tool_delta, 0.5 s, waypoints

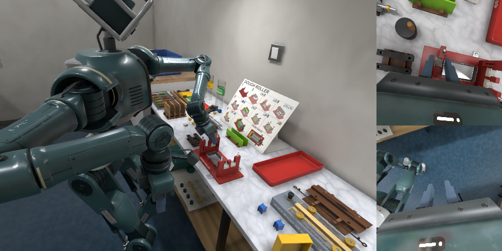R -58 422 361, 1 100 1, 41 1 -91, 27. L 140 514 817, 46 87 20, 42 -1 -91, 27. Base. Camera 597, 2 48 88, 100 -4 0

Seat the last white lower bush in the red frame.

R500500500 L530490449504498493500 B500500500
